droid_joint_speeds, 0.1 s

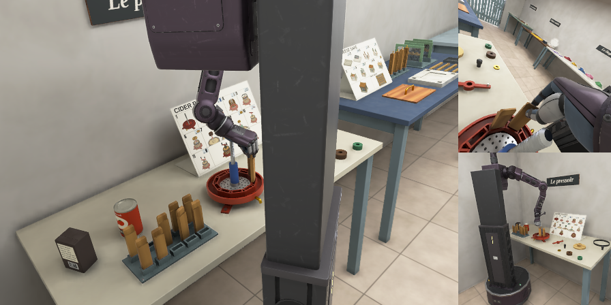R joints 45 60 -121 90 79 -64 -141, 116 -386 147, -12 -19 -97, -99 -6 13, 0, tips 13 32 105, 14 47 106, 6 36 57, -9 34 51, -18 34 46. Torso joints 869. Base. Camera -186 537 670, 33 -82 -47, -94 -34 -8

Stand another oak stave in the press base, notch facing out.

[-0.04, -0.06, 0.01, -0.10, 0.03, 0.03, -0.03, 1.00, 0.000, 0.000, 0.000, 0.000, 0.000, 0.000, 0.000, 0.000, 0.000, 0.000, 0.000, 0.000, 0.000, 0.000, 0.000, 0.000, 0.000, 0.000, 0.00]
